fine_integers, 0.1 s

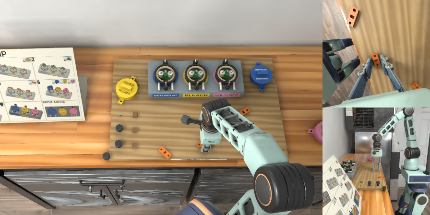R 351 18 40, 0 0 -100, 100 -1 0, 30. Base. Camera -56 187 1239, 42 -1 -91, -1 -100 1
35124,1780,4014,-22302,-22095,36,2983,0,0,0

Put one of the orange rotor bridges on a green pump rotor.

35130,1780,4026,-22310,-22090,8,985,2,-2,0
